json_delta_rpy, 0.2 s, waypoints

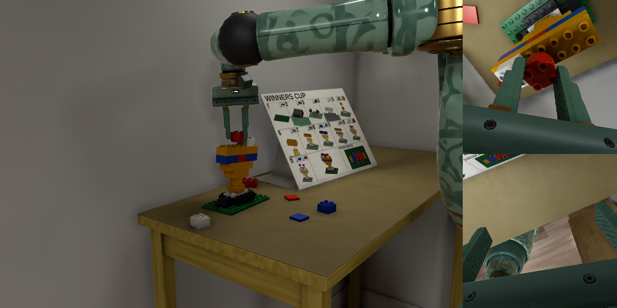R 545 -360 1187, 0 0 -100, 0 -100 0, 110. L 572 262 980, 1 -4 -100, 52 85 -3, 31. Base. Camera -269 876 1134, 80 -57 -19, -58 -81 -2

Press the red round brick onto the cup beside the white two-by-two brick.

{"right": {"position": {"x": -2.0, "y": -1.7, "z": 0.5}, "rotation": {"roll": 0.1, "pitch": -0.1, "yaw": -0.1}}, "left": {"position": {"x": -2.1, "y": 0.6, "z": -3.5}, "rotation": {"roll": 0.9, "pitch": -0.1, "yaw": 0.0}, "grip": 0.19}, "base": {"forward": 0.1, "left": 0.1, "turn_left": 0.0}}
